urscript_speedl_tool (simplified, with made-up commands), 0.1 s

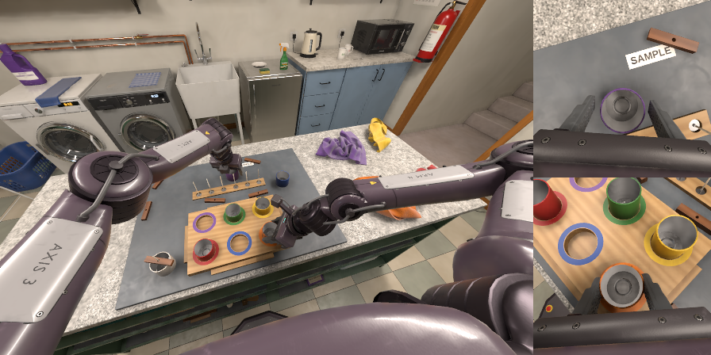R 13 544 265, -52 82 24, 41 0 91, 55. L -151 555 545, 4 94 34, 99 0 -11, 76. Base. Camera 599, 0 74 68, 100 0 0

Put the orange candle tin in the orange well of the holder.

right: speedl(in_tool([-0.006, -0.002, 0.009, 0.00, 0.00, 0.00]), a=5)
right: rq_move(150)
left: speedl(in_tool([-0.005, -0.001, -0.006, 0.00, 0.00, 0.00]), a=5)
left: rq_move(78)
set_base([0.000, 0.000, 0.00])
